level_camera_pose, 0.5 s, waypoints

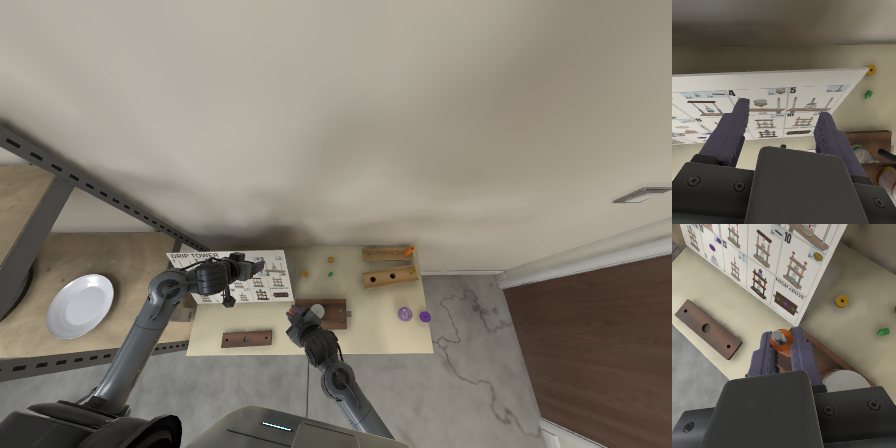R -142 805 35, -50 74 44, 66 0 75, 18. L -289 744 189, 8 91 41, 98 0 -19, 69. Base. Head 11 66. Camera 1038, 0 91 41, 100 0 0
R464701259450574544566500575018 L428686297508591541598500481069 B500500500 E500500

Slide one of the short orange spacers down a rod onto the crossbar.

R465705259450574544566500575033 E499500
